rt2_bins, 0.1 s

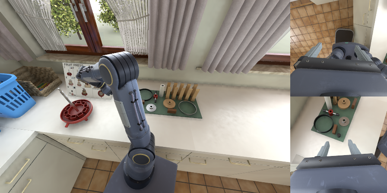R 328 -453 212, -49 -41 -77, -64 76 0, 62. L 335 172 410, 0 0 -100, 0 -100 0, 110. Base. Head -69 46. Camera 1 -76 663, 25 -65 -72, -93 -36 0

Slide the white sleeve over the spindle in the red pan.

0 117 109 121 127 129 122 112 128 128 128 128 128 128 0 128 128 128 128 128
